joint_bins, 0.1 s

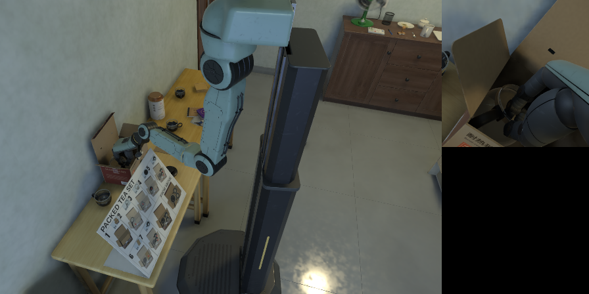R joints 34 2 88 21 -52 -35, 547 -224 817, 9 -4 -100, 99 -13 9, 0, tips 20 46 149, 31 63 150, 8 66 150, -14 52 67. Torso joints 767. Base. Camera 64 755 1881, 2 -73 -68, -100 -6 4

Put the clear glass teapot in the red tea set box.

128 128 128 128 128 128 0 127 126 129 128 129 128 128 130 129 128 128 128 128 128 128 128
